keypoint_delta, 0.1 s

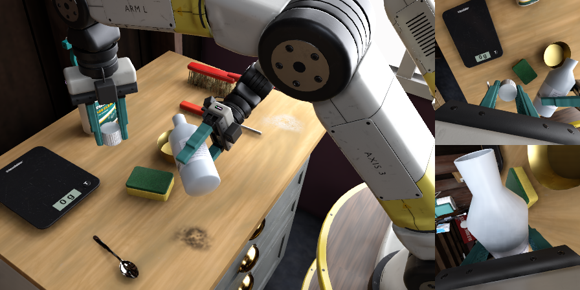R -37 604 609, -57 35 -75, 25 94 25, 71. L -182 496 583, 0 100 0, 91 0 41, 35. Camera 694, 3 66 75, 100 -4 0

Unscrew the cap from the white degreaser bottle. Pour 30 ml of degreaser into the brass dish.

R499499500500509505499490497 L500500500468500486532500515
